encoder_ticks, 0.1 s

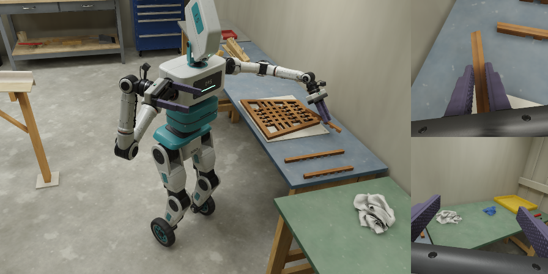R joints 34 56 46 128 -87 89 11, 391 -354 492, 90 43 -7, 43 -90 -1, 128. L joints 18 72 -9 85 -101 55 -10, 573 545 98, 69 -8 -72, -11 -99 0, 19. Torso joints 383. Base. Camera 1180 -1145 1130, -54 60 -58, 72 69 4
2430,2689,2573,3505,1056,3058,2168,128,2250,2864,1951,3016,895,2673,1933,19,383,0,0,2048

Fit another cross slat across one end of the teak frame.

2430,2689,2573,3505,1055,3058,2169,128,2156,2894,2041,2956,1029,2680,1758,0,383,0,0,2048
